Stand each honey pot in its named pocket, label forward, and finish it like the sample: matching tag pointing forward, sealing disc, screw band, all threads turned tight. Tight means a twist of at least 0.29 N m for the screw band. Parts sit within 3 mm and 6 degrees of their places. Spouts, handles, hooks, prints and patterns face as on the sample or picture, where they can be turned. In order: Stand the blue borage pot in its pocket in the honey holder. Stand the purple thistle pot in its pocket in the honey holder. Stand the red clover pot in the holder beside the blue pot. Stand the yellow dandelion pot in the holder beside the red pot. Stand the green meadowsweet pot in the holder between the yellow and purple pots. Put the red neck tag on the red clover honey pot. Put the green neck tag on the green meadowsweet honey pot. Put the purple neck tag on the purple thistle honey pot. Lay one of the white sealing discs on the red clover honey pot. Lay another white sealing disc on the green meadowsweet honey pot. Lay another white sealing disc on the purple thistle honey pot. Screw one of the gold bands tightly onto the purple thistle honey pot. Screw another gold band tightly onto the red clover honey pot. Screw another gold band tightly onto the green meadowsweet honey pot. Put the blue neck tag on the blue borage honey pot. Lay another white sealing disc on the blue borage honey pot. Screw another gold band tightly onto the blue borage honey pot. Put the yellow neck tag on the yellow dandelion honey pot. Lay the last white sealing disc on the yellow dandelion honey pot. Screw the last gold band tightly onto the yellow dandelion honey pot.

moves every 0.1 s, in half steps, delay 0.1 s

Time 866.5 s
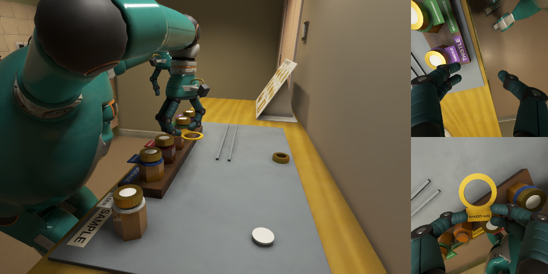C521 R481551396499600498436498424035t500473630i512525631m488525631e461495323 L460543474500600501412500548065t500542645i512460646m488460646e452499547

R440504592503436501500
R449508578501448502500
R461512561501460502500
R475518539501474502500
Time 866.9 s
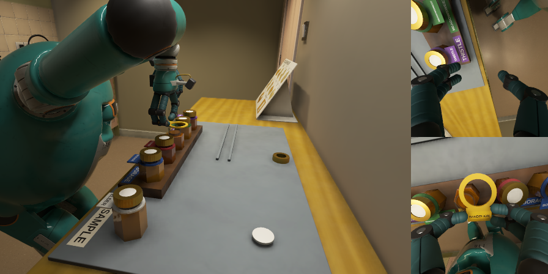C521 R470552414500600498475498403035t500473630i512525631m488525631e474491340 L460543474500600501412500548065t500542645i512460646m488460646e452499547

R488522521503486501500
R495516509502494499500
R498506501500498500500
hold
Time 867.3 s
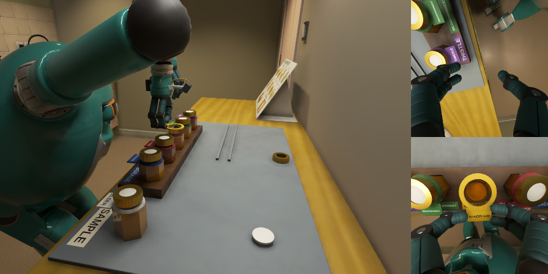C521 R467555419500600499485499401035t500473630i512525631m488525631e479493346 L460543474500600501412500548065t500542645i512460646m488460646e452499547

hold
hold
R503498501503502505500
R504496503504502513500
R505496502504500518500
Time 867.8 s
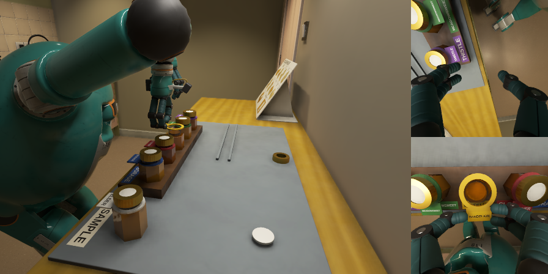C521 R467555419498600499485499401035t500473630i512525631m488525631e478493346 L460543474500600500412500548065t500542645i512460646m488460646e452499547

R504496503503500516500e497504490
R503500501502500513500
R501504502500500509500
R498508501
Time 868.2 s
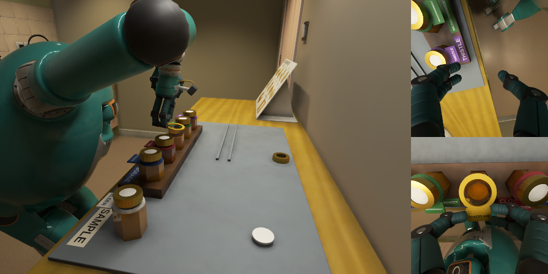C521 R468554419487599502484500401035t500473630i512525631m488525631e478494344 L460543474500600500412500548065t500542645i512460646m488460646e452499547

R496506500499500498500
R496508500499500494500
R497510499499500489500
R498512501498500487500
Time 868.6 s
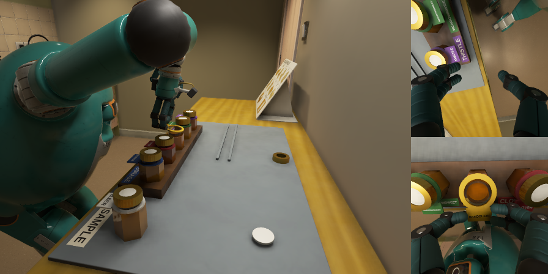C521 R467556419487599501484499401035t500473630i512525631m488525631e479495344 L460543474500600501412500548065t500542645i512460646m488460646e452499547

R500512500498500487500
R500512500497500490500
R500510500498500492500
R500510500498500492500
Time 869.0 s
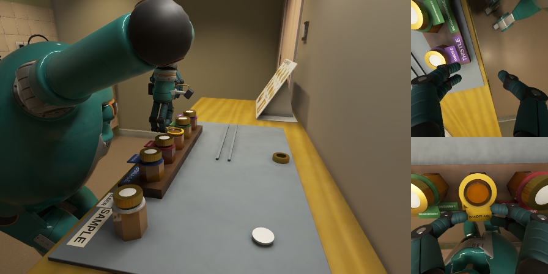C521 R467559419495600500484499401035t500473630i512525631m488525631e479494346 L460543474500600501412500548065t500542645i512460646m488460646e452499547

R500512500
R498512501501500497500
hold
hold
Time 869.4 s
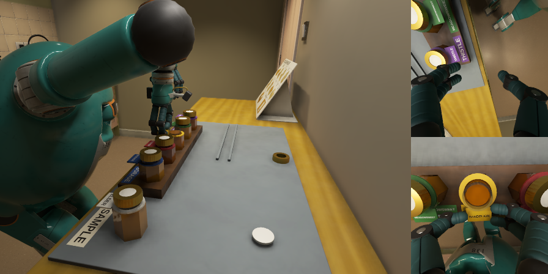C521 R467561419499600499484499401035t500473630i512525631m488525631e480495347 L460543474500600500412500548065t500542645i512460646m488460646e452499547

R500500500t500509496i500494498
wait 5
Rt500504498i500497499m500497499
R500498500497500499500t500499500i500499500m500499500
Rt500498500i500502500m500502500
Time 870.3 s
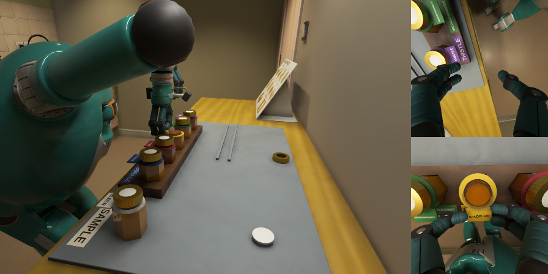C521 R467561419500600499484499401035t500473630i512525631m488525631e480495347 L460543474500600501412500548065t500542645i512460646m488460646e452499547

R500494500t500497500i500503500m500503500
R501478497t500496500i500506500m500506500
R504462494500502500500
R518452473500504500500i500503500
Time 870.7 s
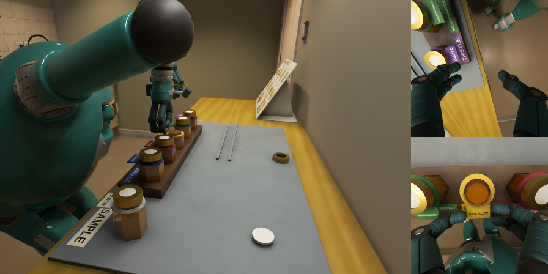C521 R467558419500600498484498401041t500470630i512528631m488528631e480494347 L460543474500600500412500548065t500542645i512460646m488460646e452499547

R534450448500506500500
R549462423500508500500
R559478407500510500500
R564490399500510500500
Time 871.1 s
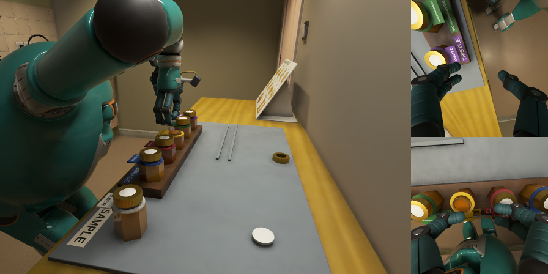C521 R475549406500600499479499402045t500468630i512530631m488530631e472493335 L460543474500600500412500548065t500542645i512460646m488460646e452499547

R564498399500510500500e433514431
R565504401500512500500
R565506401500512500500
R564512399499512498500
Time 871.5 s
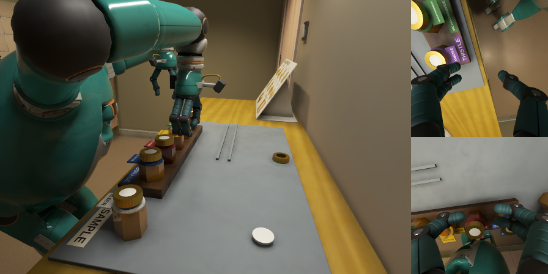C521 R489548384499600500471499404045t500468630i512530631m488531631e457496320 L460543474500600500412500548065t500542645i512460646m488460646e452499547

R565514401499512498500
R565516401499512498500
R565518401499512498500
R563522402500512500500
